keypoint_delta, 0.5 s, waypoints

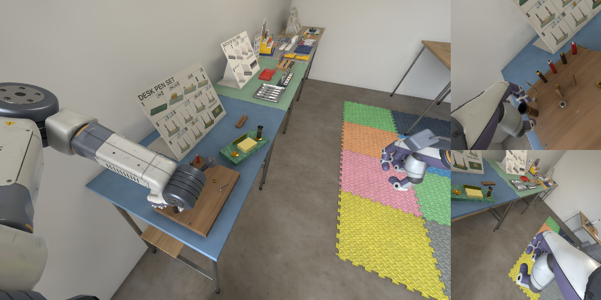R 380 341 266, -1 100 0, 20 0 98, 11, tips 18 28 107, 18 66 108, 6 43 74, -10 40 66, -21 39 59. L -155 505 291, 0 100 0, 80 0 -60, 36, tips 15 -21 124, 24 -72 126, 6 -72 125, -10 -40 66, -22 -39 60. Head 12 44. Camera 1353, 0 69 72, 100 0 0

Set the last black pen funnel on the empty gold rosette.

R500500500499500495501500504t500500500i500500500m500500500r500500500l501500500 L500500500481501514519501486t500487500i500513500m500512500r500500500l500500499 E501500
